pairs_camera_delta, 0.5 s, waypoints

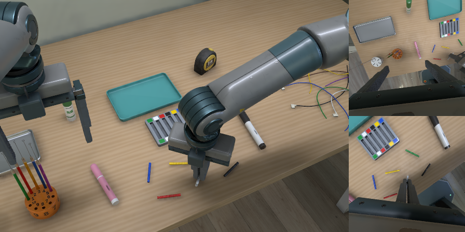R 61 135 893, 4 55 83, 95 25 -21, 4. L -230 54 702, -1 66 75, 93 -27 25, 128. Camera 793, 1 -66 -75

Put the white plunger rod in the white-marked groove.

R: position x=-67 y=-96 z=+56 rotation rx=+0.5 ry=-21.4 rz=-23.9 grip=-4 | L: position x=+0 y=+0 z=+0 rotation rx=+0.0 ry=-0.1 rz=+0.0
